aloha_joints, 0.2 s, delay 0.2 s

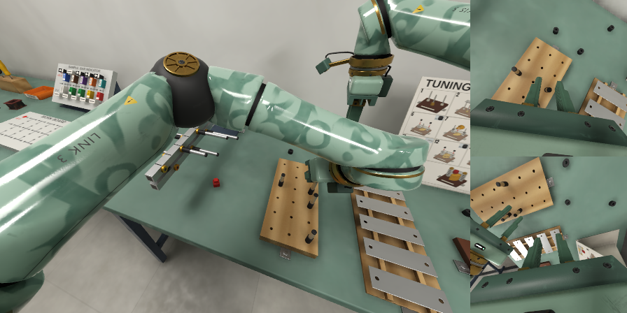R joints 125 9 -104 49 -119 129 -90, 640 -140 198, -6 -14 -99, 99 -16 -4, 28. L joints 119 -11 -106 83 -139 104 -100, 551 -90 94, 55 17 -82, 29 -96 0, 28. Torso joints 195. Base. Head 17 43. Camera 212 23 432, 70 22 -68, 29 -96 0
[2.084, -0.190, -1.846, 1.452, -2.431, 1.815, -1.740, 0.25, 2.180, 0.160, -1.820, 0.851, -2.076, 2.250, -1.573, 0.26, 0.195, 0.000, 0.000, 0.000, 0.299, 0.750]

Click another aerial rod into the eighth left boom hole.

[2.025, -0.220, -1.888, 1.430, -2.465, 1.778, -1.691, 0.25, 2.180, 0.161, -1.819, 0.852, -2.076, 2.249, -1.571, 0.26, 0.195, 0.000, 0.000, 0.000, 0.300, 0.749]
